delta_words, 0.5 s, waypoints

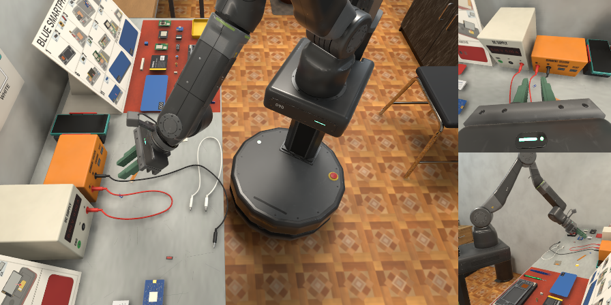R -237 631 367, -75 62 -21, -28 0 96, 25. Base. Camera 751, 2 83 55, 100 -2 0

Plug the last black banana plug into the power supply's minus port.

R right 95 up 18 near 41 tipnear 4 ccw 34 tipleft 6 B500500500
